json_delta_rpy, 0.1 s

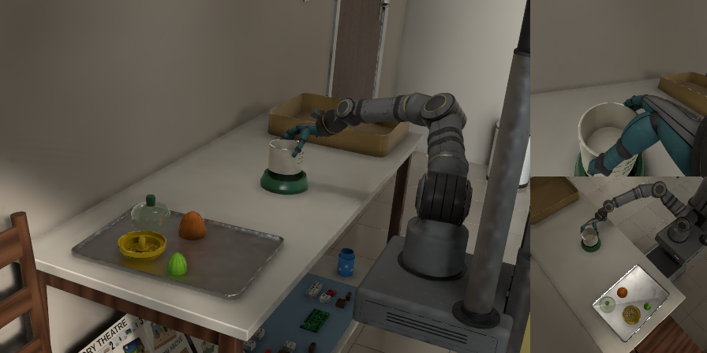R 560 -356 116, 46 44 -77, 70 -72 0, 81, tips 16 -10 103, 18 97 98, 2 95 100. Base. Camera -130 1354 782, 38 -85 -38, -90 -43 6

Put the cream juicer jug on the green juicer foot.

{"arm": {"position": {"x": -0.4, "y": -0.5, "z": -4.9}, "rotation": {"roll": -1.5, "pitch": 0.5, "yaw": 1.0}, "grip": 0.97}}
